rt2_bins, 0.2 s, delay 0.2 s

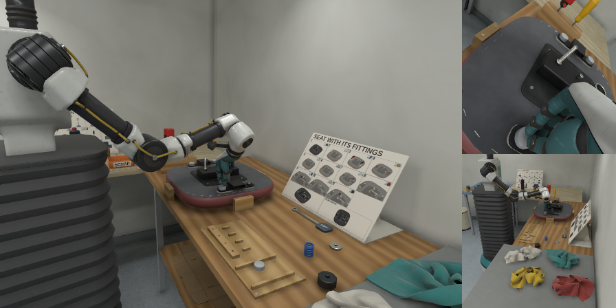R 556 -91 83, 0 0 -100, 13 99 0, 0, tips 15 40 125, 24 50 125, 6 51 125, -10 40 66, -22 39 60. Base. Camera -23 -971 473, 55 79 -26, 82 -57 2

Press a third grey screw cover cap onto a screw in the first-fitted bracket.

0 128 128 123 128 128 128 255 129 132 126 127 125 127 128 126 127 128 128 127 128 128 127 128 128 128
